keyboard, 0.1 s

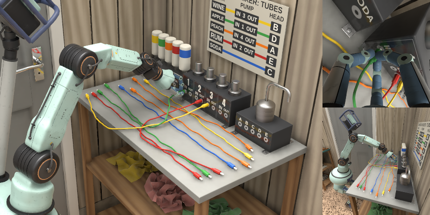R 93 918 1850, 64 65 40, 74 -40 -54, 8, tips 0 -12 146, 5 3 142, -14 10 147. Base. Camera 975, 1 48 88, 100 -1 0

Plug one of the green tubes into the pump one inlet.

> a2 s2 q1 z6 thumb 0 -2 0 index 1 1 0 middle -1 1 0
